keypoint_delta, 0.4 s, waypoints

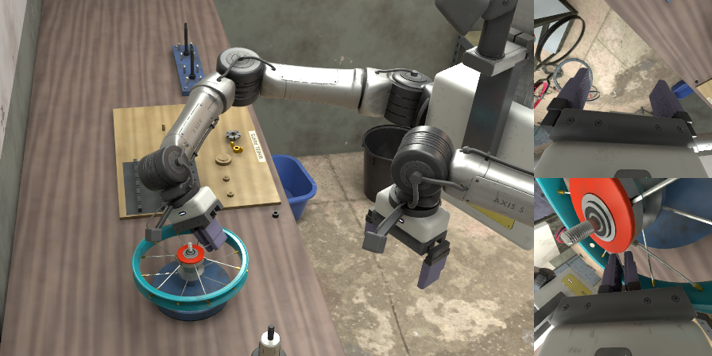R -60 895 999, 56 79 -25, -70 61 36, 8. L 230 689 748, 0 100 0, -64 0 77, 94. Base. Camera 1830, 3 60 80, 100 -5 0

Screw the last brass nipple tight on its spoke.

R514489491477524513467520521 L500500500 B500500500
